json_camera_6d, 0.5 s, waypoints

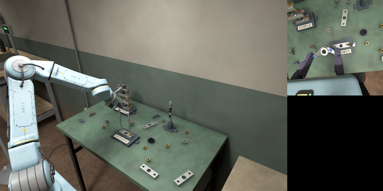R -131 60 1070, 41 49 77, 76 28 -58, 58. Base. Camera 767, -5 -88 -47
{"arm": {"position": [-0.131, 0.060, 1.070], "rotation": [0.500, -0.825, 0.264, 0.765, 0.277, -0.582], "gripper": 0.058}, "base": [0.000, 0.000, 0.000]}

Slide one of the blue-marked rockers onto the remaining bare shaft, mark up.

{"arm": {"position": [-0.129, 0.069, 1.076], "rotation": [0.500, -0.825, 0.262, 0.764, 0.278, -0.582], "gripper": 0.049}, "base": [0.000, 0.000, 0.000]}
